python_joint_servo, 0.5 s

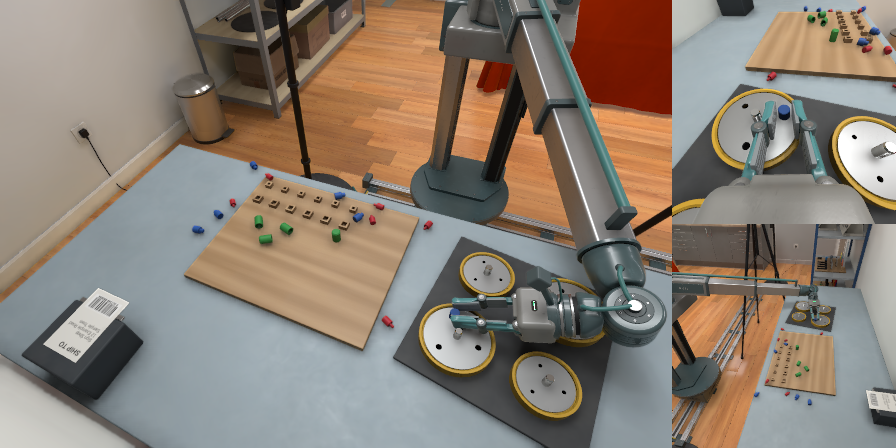R joints -20 81 267 273 -69 -96 -79, 1017 124 41, 16 -93 -34, -99 -17 0, 20. Torso joints 628. Base. Camera 1369 97 633, -58 -32 -75, -41 91 -7
arm.servo_j([-0.345, 1.422, 0.267, 0.273, -1.198, -1.683, -1.373])
arm.gripper.move(0.020)
torso.move(0.628)
base.move(0.000, 0.000, 0.000)

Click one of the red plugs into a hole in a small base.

arm.servo_j([-0.346, 1.454, 0.248, 0.254, -1.209, -1.619, -1.432])
arm.gripper.move(0.016)
